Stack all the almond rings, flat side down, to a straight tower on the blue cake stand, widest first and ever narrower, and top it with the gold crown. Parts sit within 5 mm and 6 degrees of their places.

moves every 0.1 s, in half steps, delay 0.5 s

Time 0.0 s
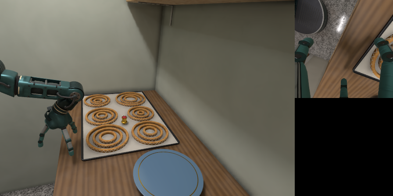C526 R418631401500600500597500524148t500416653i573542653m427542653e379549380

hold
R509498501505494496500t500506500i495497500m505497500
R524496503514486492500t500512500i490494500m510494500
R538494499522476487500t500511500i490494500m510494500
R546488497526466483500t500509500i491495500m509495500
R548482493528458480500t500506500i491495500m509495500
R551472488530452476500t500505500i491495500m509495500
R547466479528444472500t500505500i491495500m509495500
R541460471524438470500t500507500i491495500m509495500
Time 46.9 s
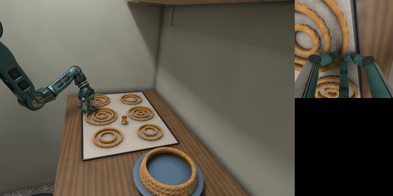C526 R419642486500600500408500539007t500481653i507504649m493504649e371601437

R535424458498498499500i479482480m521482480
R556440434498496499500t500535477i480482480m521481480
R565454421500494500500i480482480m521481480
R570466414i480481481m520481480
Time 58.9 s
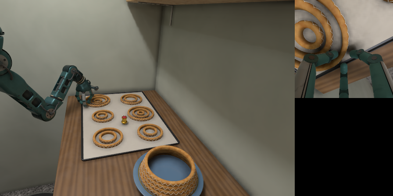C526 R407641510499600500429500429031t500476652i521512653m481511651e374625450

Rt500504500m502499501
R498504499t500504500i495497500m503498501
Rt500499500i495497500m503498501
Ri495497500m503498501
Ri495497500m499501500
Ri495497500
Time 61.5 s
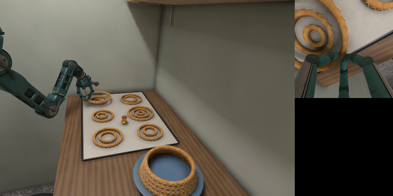C526 R409631508500600500428500431007t500478652i506503650m494503649e378622455

R593484443499528497500i479481479m520484482
R595484444499528497500i479481480m519484482
R594482441501526498500i479481480m519484483
R593484439501526498500t500529483i479481480m519484483
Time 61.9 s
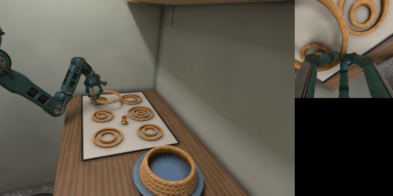C526 R430626496499600500416499446007t500479652i506503650m494503649e391618453

R591484438500526500500i480481480m519484483
R588484435498526499500i480481480m519484483
R585484431499526497500i480481481m518484484
R582486428501526498500i480481481m518484484
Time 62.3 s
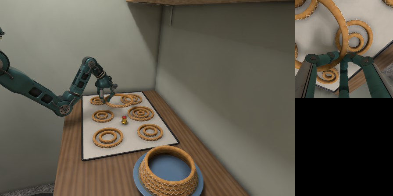C526 R447623486499600500408499462007t500479652i506503650m494503649e399615450

R578486422501526498500i480481481m518484484
R573486418499524497500i481480481m518484484
R570488414499524497500i481480481m517484484
R565488410501524498500t500529482i481480481m517484484
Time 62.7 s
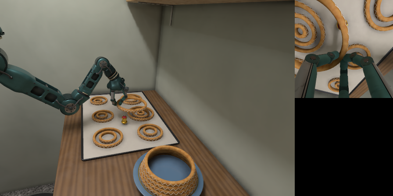C526 R468619471499600500402499482007t500479652i506503650m494503649e413608444

R558490407501524498500i481480481m517484484
R551490402499522497500i481480481m517484484
R542492398498520499500i482480482m517484485
R537492396498518499500i482480481m516484485
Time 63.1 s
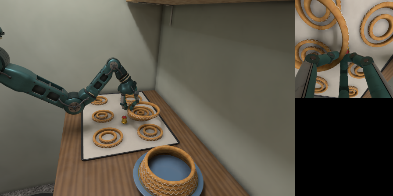C526 R484617455499600500400499500007t500479652i506503650m494503649e422602436

R529494393500518500500i482480481m516484485
R525496393501516498500i482480482m516484485
R523496393499516497500i482479482m516484485
R521496392499516497500i483479482m515483486
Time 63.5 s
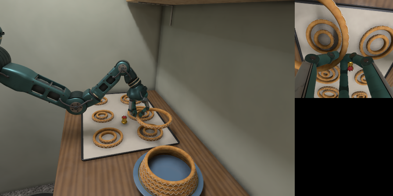C526 R496615435499600500401499516007t500479651i506503650m494503649e428596426

R520496394498516499500i483479482m515483486
R519496397498516499500t500530482i483479482m515483486
R518498410498514499500i483479482m515483486
R514502426501510498500i483479482m514483486
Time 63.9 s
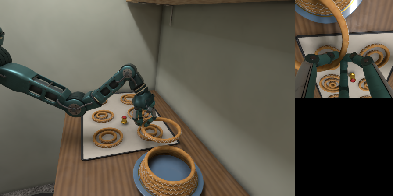C526 R502614416499600501404499527007t500479651i506503650m494503649e431594417

R509510452501506498500i483479483m514483487
R504516474498504499500i484479483m514483487
R502514490498502499500i484479483m514483487
Ri484478483m513483487
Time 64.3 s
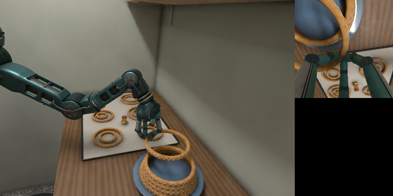C526 R506613393499600500408499538007t500479651i506503650m494503649e433589405

Ri484478483m513483487
R499498502t501530481i484478483m513483487
Ri485478483m513483487
Ri485478483m512483487
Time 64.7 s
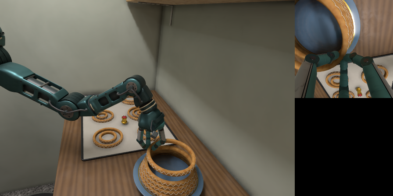C526 R508615382499600501410499543007t500479651i506503650m494503649e434586399

Ri485478483m512483487
R499498502i485478483m512483487
Ri485478483m512483488
Ri485478483m512483488
Rt501530481i485478484m512483488
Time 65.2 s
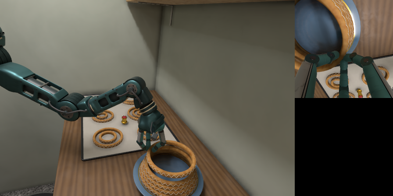C526 R508616382499600500410499544007t500479651i506503650m494503649e434586399

Rt501530481i485478484m511482488
R498502499t501530481i485478484m511482488
R497506497500500500500t501530481i485478484m511482488
R496512494t501530481i485479484m511482488
R497516497t501530481i485479484m511482488
R498516499500500500500t501530481i485479484m510482489
R500512500t501530481i485479484m510482489
R500506500t501530481i485479484m510482489
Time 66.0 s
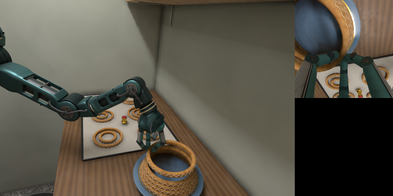C526 R508617382499600500410499543007t500479651i506503650m494503649e434587399

R498502499t501530481i485479484m510482489
Rt501530481i485479484m510481489
Rt501530481i485479484m510481489
Rt501530481i485479484m509481489
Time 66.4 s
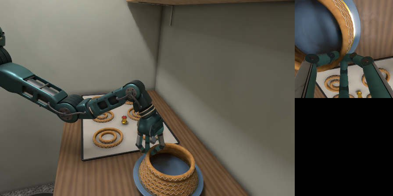C526 R508620381499600501410499543007t500479651i506503650m494503649e433588399

R500500500500500500500t500517492i491491493m506493495
Rt500499500i499500500m501500500
Ri501500500m499500500
Rt500499500i501501500m499501500
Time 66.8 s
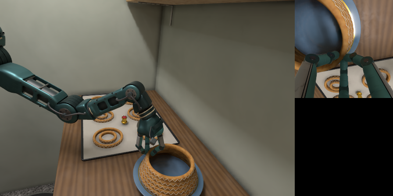C526 R507620381499600501410499544007t500479651i506503650m494503649e433589399

Rt500499500i502501500m498501500
Rt500498500i502501500m498501500
Rt500495500i510506501m491505502
Rt500495500i513507501m489506502
Rt500497500m490506502
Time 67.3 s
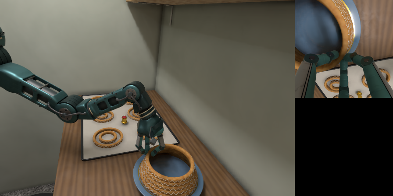C526 R508620381499600501410499544011t500476652i508504651m492504650e433589399

Rt500501500i506503501
R499490502t500503501m496502501
R499472502t500504501
R497458518t500503500
R489460543t500502500
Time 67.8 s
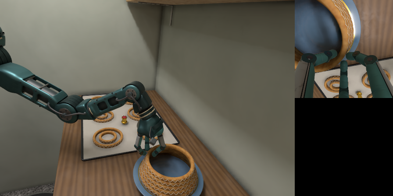C526 R508620381499600501410499544025t500472652i515509651m486508651e433589399

R483472573500498500500
R476492594499496502500
R473504606499494502500
R472508610
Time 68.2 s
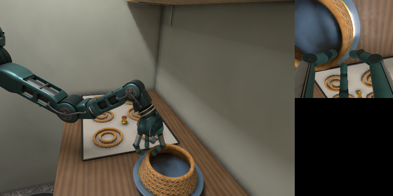C526 R507618381499600501410499544033t500473653i521512652m480512652e433588399

R472508610500496500500
R474508610500496500500
R473510608500496500500
R473512608502496501500
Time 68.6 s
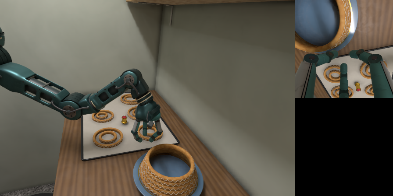C526 R504612397499600500409499542032t500475653i521512652m479512652e433591409

R473516608502496501500
R474516608500494500500
R473520608500494500500
R473520606500496500500
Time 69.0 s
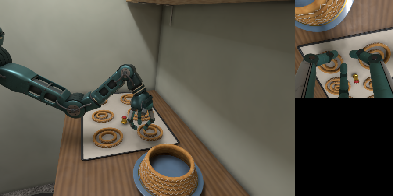C526 R499614417499600500408499539032t500475653i521512652m479512652e430595419

R473522608500496500500
R473524606500494500500
R473528606
R473528606500496500500
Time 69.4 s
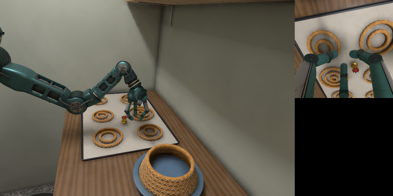C526 R492617442500600500407500536032t500475653i521512652m479512652e424599435

R476528605500494500500
R475528602
R477528592503496499500
R480526580503496499500
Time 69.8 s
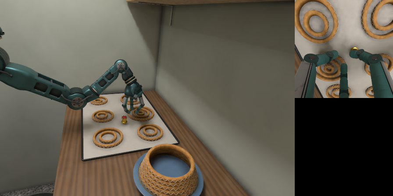C526 R487621462500600500406500533032t500475653i521512652m479512652e421599443

R485524557
R492524534500498500500
R498520516
hold
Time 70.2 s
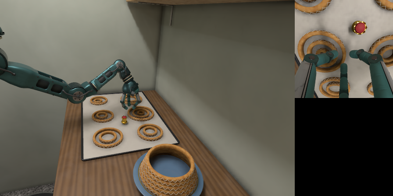C526 R482627483499600499405500530032t500475653i521512652m479512652e416596454

hold
hold
hold
hold
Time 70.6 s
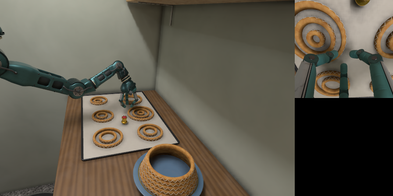C526 R479633496500600500404500528032t500475653i521512652m479512652e414594460

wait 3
R500508500
R500518500
R500524500
R500524500
R500522500
